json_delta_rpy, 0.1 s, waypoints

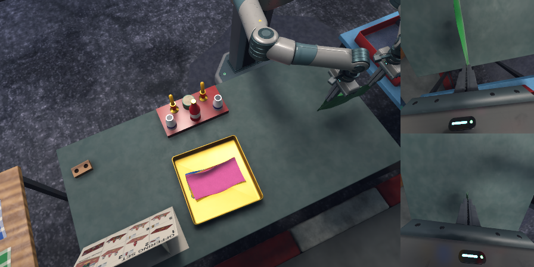R 701 -109 199, 0 0 -100, -100 8 0, 2. L 718 105 199, 0 1 -100, -100 8 0, 2. Base. Camera 1049 -852 1274, -38 13 -92, 42 91 -4

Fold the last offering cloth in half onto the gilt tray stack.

{"right": {"position": {"x": 0.0, "y": 1.7, "z": 0.2}, "rotation": {"roll": 0.2, "pitch": 0.1, "yaw": -0.1}}, "left": {"position": {"x": 0.0, "y": 1.7, "z": -0.1}, "rotation": {"roll": 0.0, "pitch": -0.1, "yaw": 0.1}}, "base": {"forward": 0.0, "left": -12.1, "turn_left": 0.0}}
